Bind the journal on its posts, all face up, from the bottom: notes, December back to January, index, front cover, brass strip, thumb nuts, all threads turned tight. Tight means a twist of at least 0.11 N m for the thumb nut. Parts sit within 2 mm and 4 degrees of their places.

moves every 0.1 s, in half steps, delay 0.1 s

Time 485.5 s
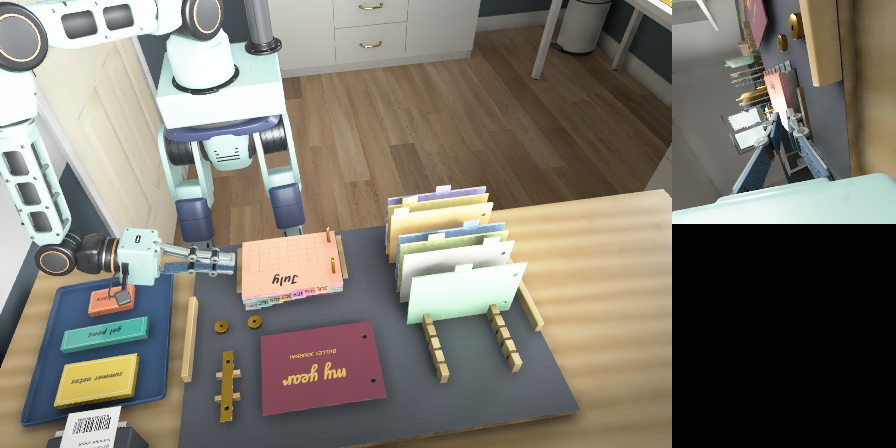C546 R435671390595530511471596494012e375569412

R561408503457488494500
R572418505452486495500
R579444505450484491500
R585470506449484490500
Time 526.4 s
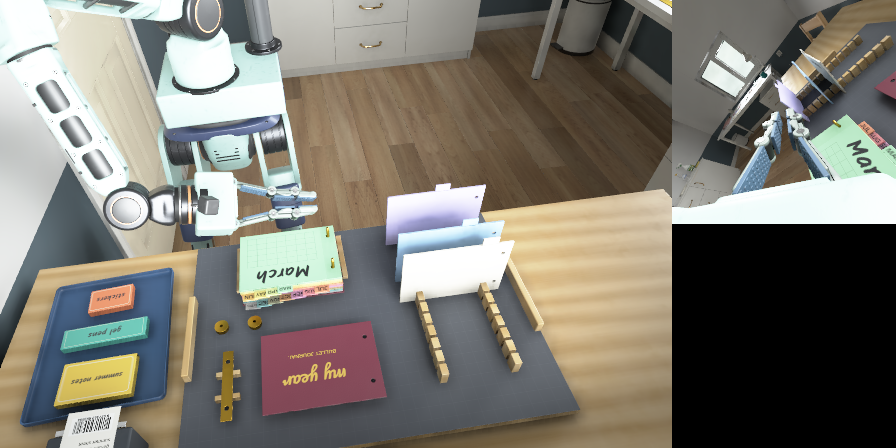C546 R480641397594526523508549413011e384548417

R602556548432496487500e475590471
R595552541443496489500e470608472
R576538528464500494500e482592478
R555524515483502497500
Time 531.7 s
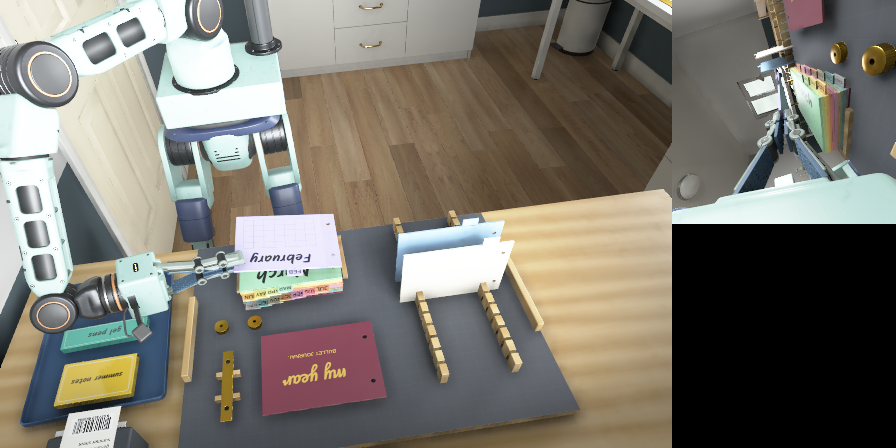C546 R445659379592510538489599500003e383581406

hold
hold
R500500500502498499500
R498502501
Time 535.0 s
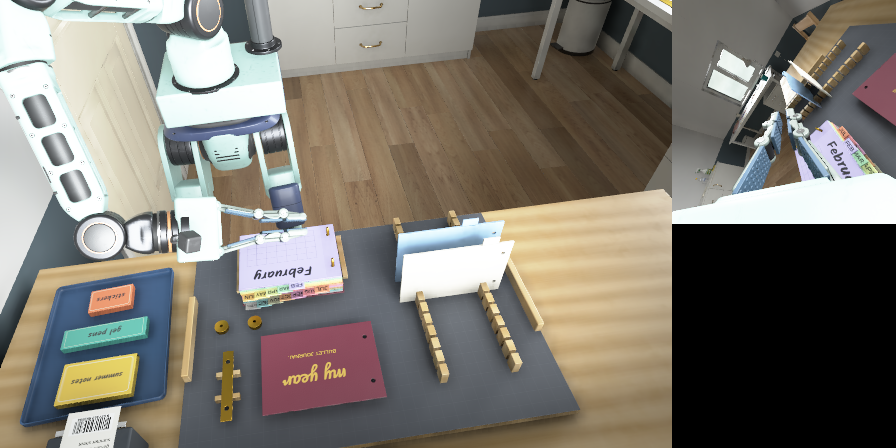C546 R477638381593525526506560420011e386552413

R608558512426496486500
R606558511433498488500
R600552510443498489500
R580538510463500492500
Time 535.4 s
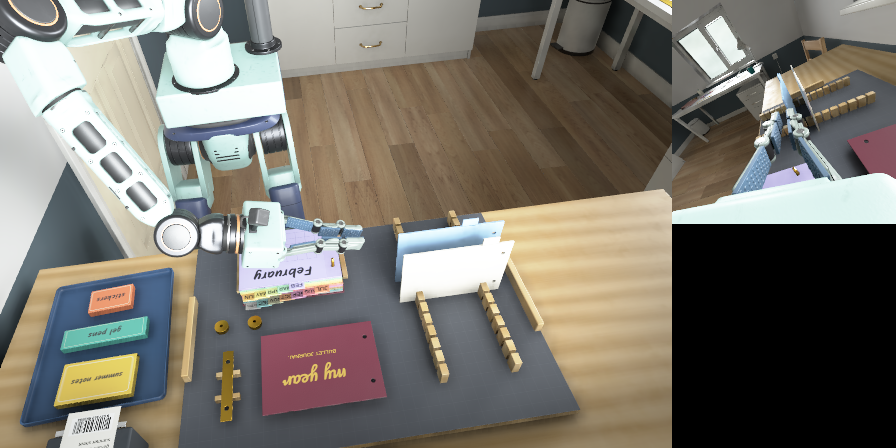C546 R500650384595526516513513402011e387563408

R555524505483502497500
R528512502
hold
R500500500500500500500
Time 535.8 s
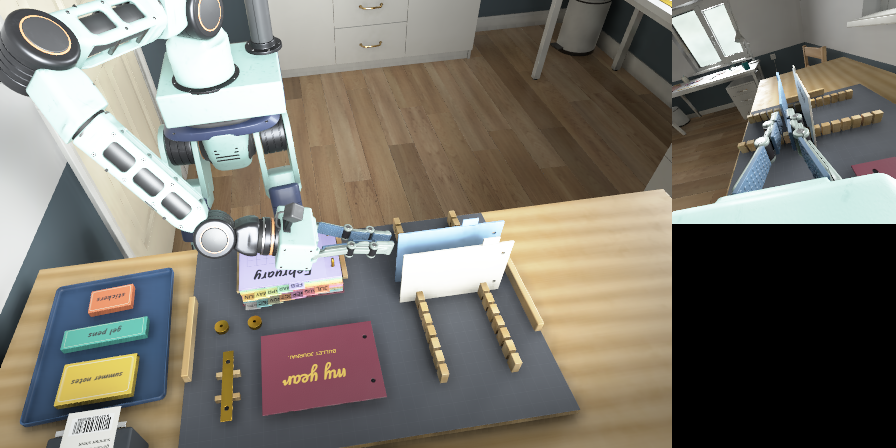C546 R510654385596526513513500401011e389572405

R500500500
R503502500
R516506501
R531508505
R536508506
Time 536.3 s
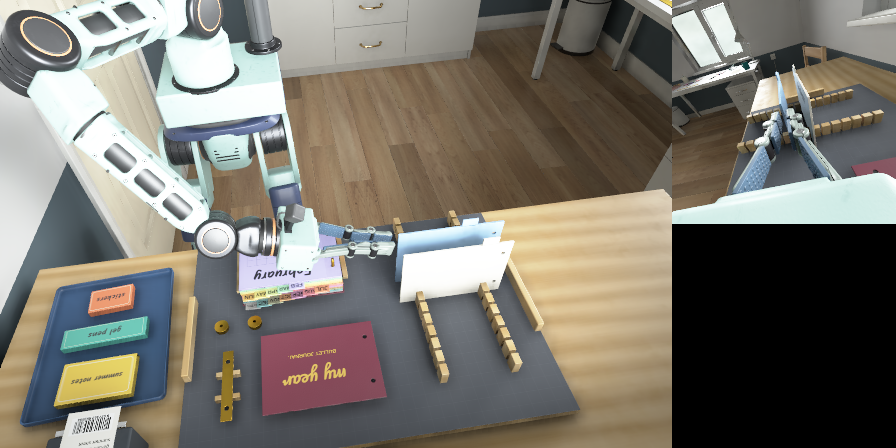C546 R511655385596526513513500401011e390573404

R531508505
R518504502
R507502500
hold
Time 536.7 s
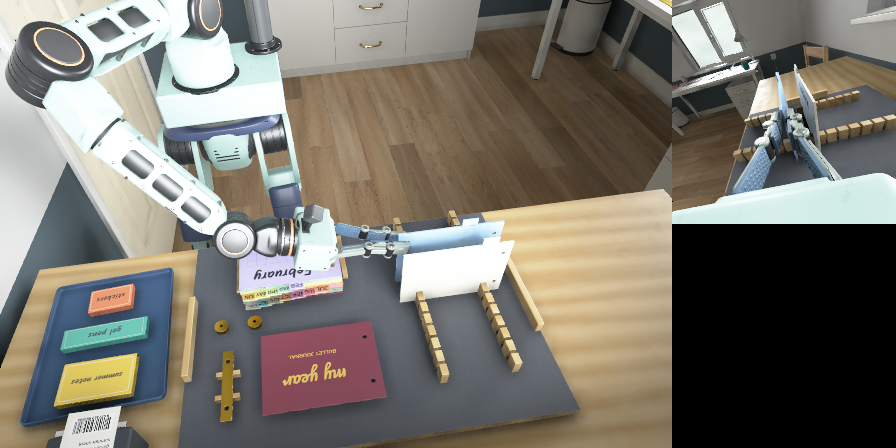C546 R517656386596526513513501401011e394576402

R498500501500500500489
hold
hold
hold
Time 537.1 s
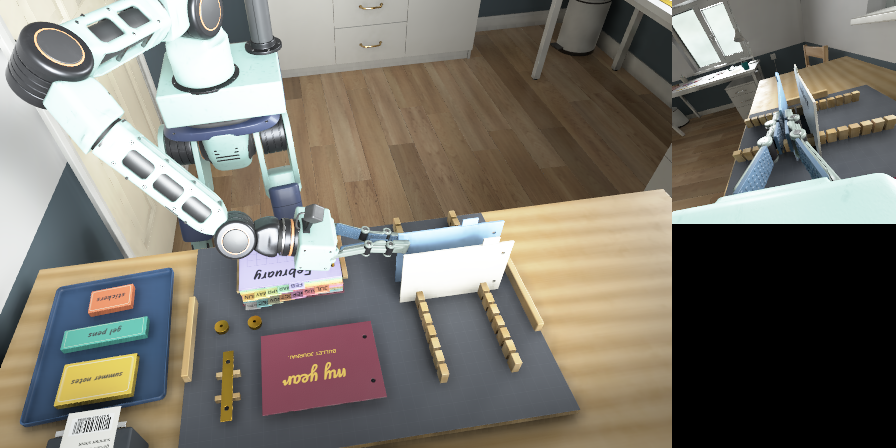C546 R517656386596526513513501401004e393576402

hold
hold
R499472498
R496442498
R480414497
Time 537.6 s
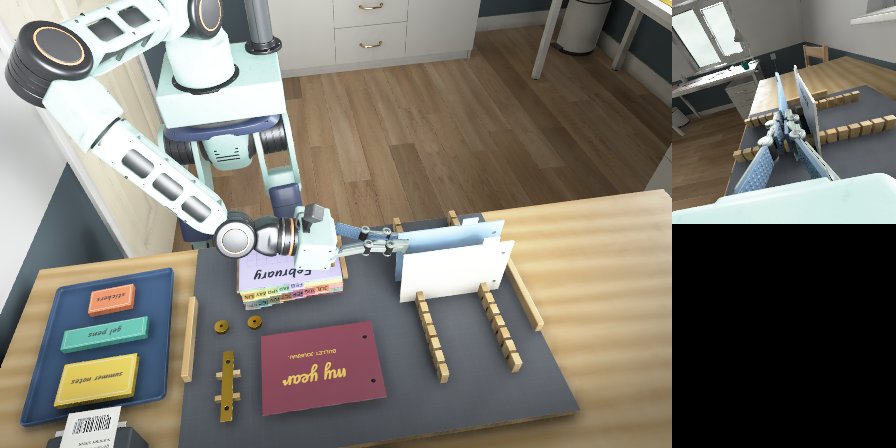C546 R517654386596526513513501401003e393574403

R459402494e472414537
R424414490e459418546
R396440488e451436549
R378464483e447456547
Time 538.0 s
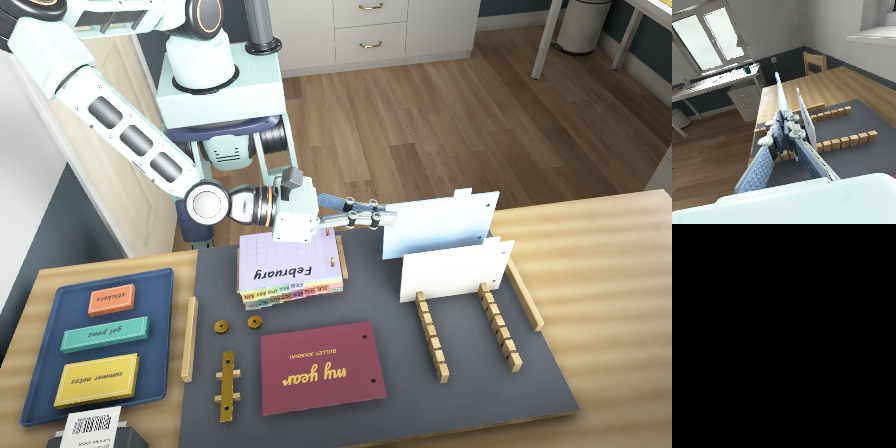C546 R508635384596527512513500401003e388556410

R375480483e450472540
R372492482e454484535
R372500482503498500500e457494530
R393510487520500503500
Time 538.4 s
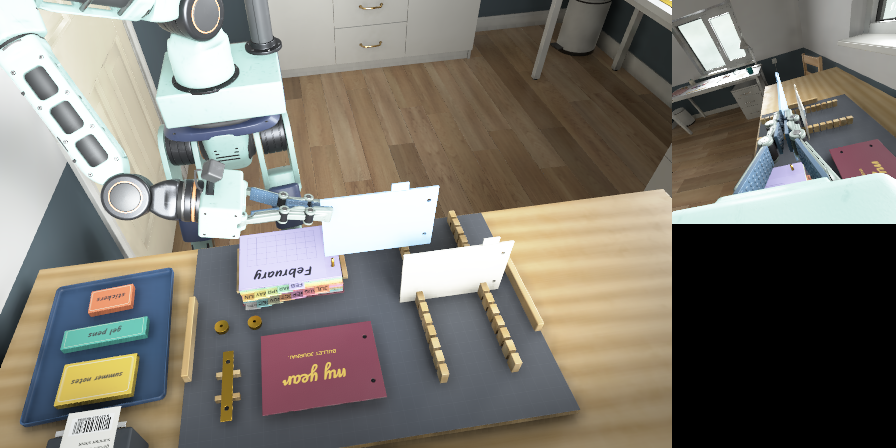C546 R482630381596526512513500401003e377548420

R415518491539502507500
R443526496550502509500
R463528499559502510500
R472528502561502511500
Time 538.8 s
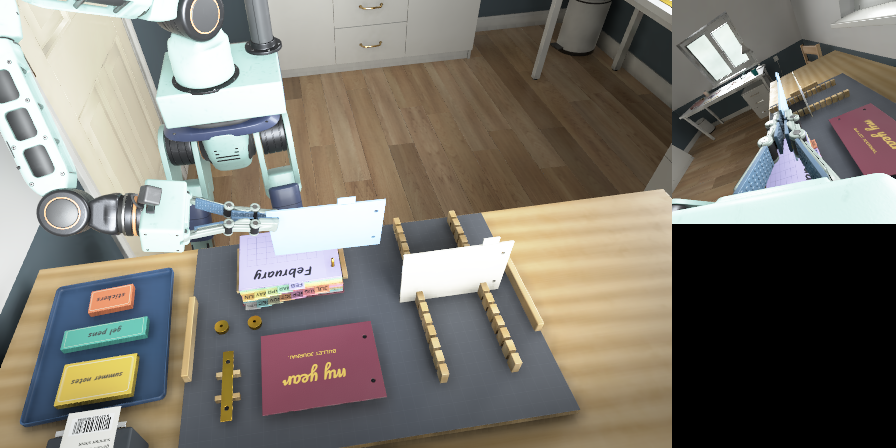C546 R463633379595527518511525404003e375549421

R471528501560504512500
R471528501560504512500
R472528502560504512500
R472526502560504512500
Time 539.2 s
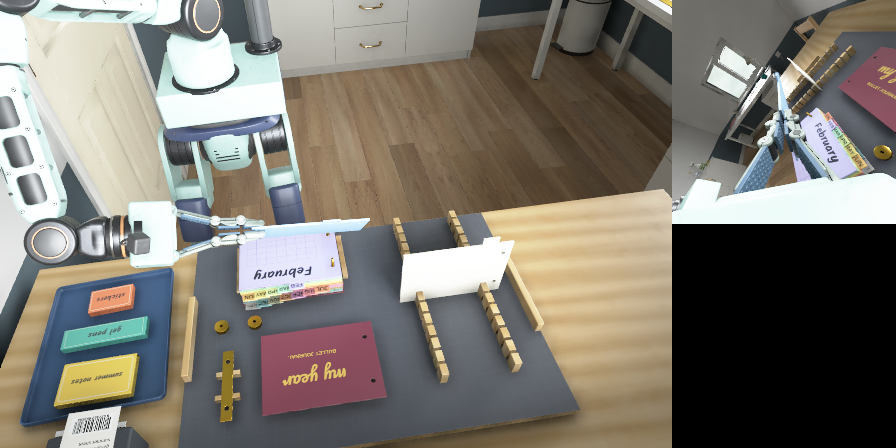C546 R456638379593524527505565424003e379554415

R471524501560504512500
R473526500560504512500
R473526500559504510500
R472526502559504510500e502554482
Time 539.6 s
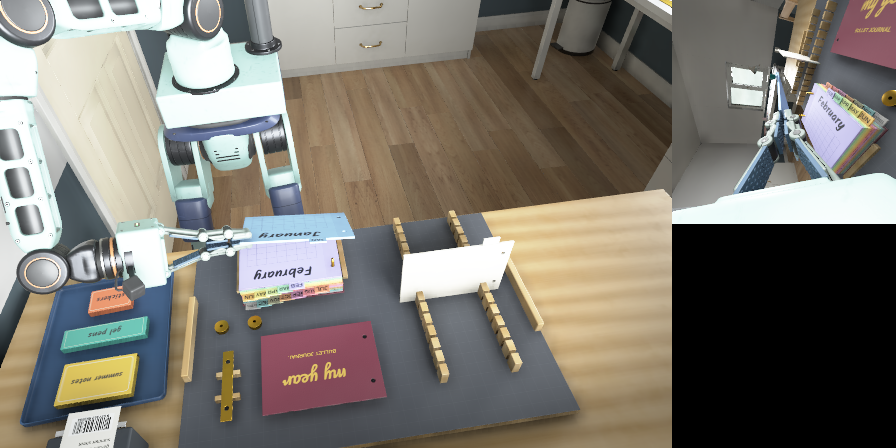C546 R450644379592518535497592460003e382563410

R474528501556504510500e500554486
R484544502539502507500e499556488
R493556500518502505500
R498552501
